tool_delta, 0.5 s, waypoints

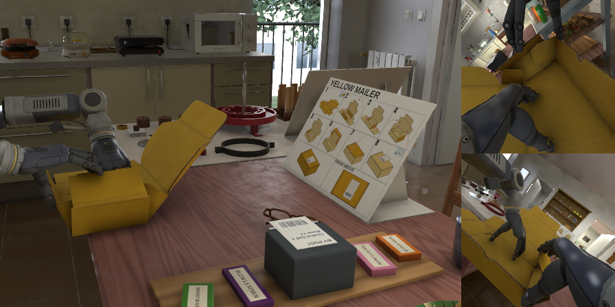R -325 370 952, 39 86 33, 66 -51 55, 96, tips 15 -10 124, 21 99 126, 4 104 125, -12 103 122, -28 102 103. L -292 454 1097, 2 100 -2, -52 3 86, 93, tips 13 8 124, 21 -101 125, 6 -97 125, -13 -101 122, -28 -100 105. Base. Camera 1219, 0 30 96, 100 -1 0

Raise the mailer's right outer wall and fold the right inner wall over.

R493516509507499501499t500502500i500505499m501498501r500499500l500500501 L502502511497502501485t497494501i500500500m500503502r500500500l500499499 B500500500
